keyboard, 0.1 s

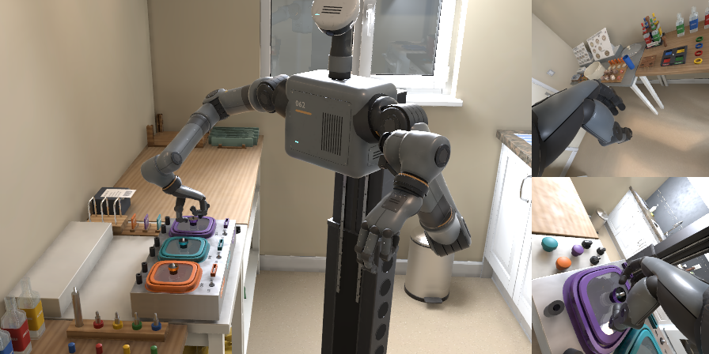R -225 790 1632, 11 98 -14, 89 -3 46, 23, tips 17 19 108, 26 73 109, 6 44 75, -13 40 66. L 215 527 929, 0 100 0, 72 0 70, 36, tips 17 -20 124, 26 -73 124, 6 -73 124, -13 -40 67. Base. Camera 1767, 0 36 93, 100 -1 0

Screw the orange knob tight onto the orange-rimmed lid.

R> r10 x1
